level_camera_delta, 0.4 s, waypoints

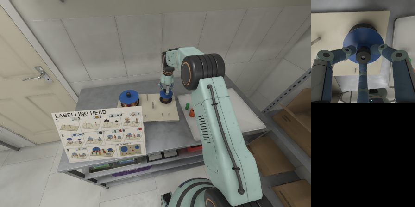R 77 599 630, 1 100 0, 88 0 -48, 33, tips 0 -24 147, 22 12 147, -21 12 147. Base. Head -12 50. Camera 1565, 0 76 65, 100 0 0

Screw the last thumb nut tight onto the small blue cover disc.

R502500500500397500501t500499500i500500500m498501500 B500501500 E499500
